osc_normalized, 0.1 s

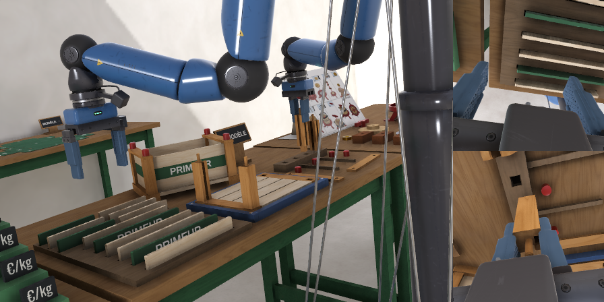R 491 -403 140, 0 0 -100, -100 -1 0, 27. L 404 404 190, 0 0 -100, 0 -100 0, 94. Base. Camera -489 939 383, 69 -70 -19, -72 -68 -13

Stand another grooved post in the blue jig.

[-0.060, 0.133, -0.001, 0.000, 0.000, 0.000, 0.98, 0.000, 0.000, 0.000, 0.000, 0.000, 0.000, -1.00, 0.000, 0.000, 0.000]
